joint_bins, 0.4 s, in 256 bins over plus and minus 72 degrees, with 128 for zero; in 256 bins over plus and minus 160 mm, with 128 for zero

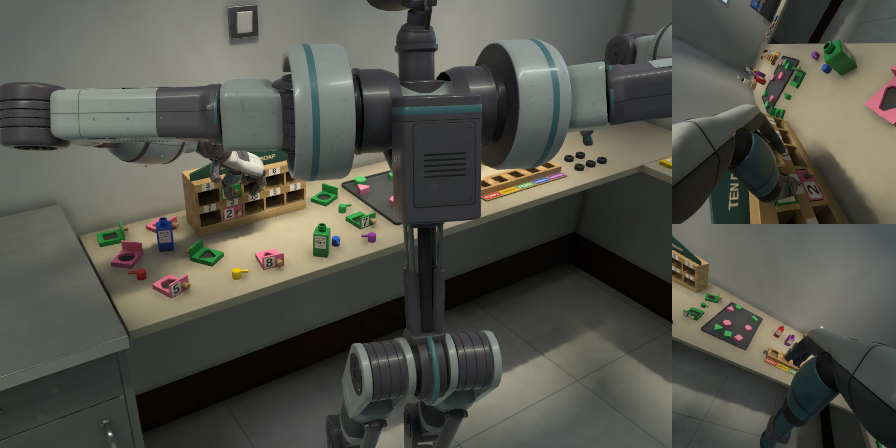R joints 81 122 -69 135 98 -41 1, 386 -513 326, -1 0 -100, 97 23 -1, 119, tips 21 -14 152, 30 130 154, 6 130 155. L joints 103 81 -111 126 63 -25 -27, 560 308 116, 43 13 -89, -28 96 0, 28, tips 21 -24 153, 22 -90 155, 9 -55 93. Torso joints 509. Camera -1004 349 897, 85 -16 -49, -18 -98 2

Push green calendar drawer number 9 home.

128 128 128 128 128 128 128 255 128 128 128 128 128 128 128 128 128 128 129 129 130 125 127 131 64 127 128 128 128 128 128 128 128 128 128
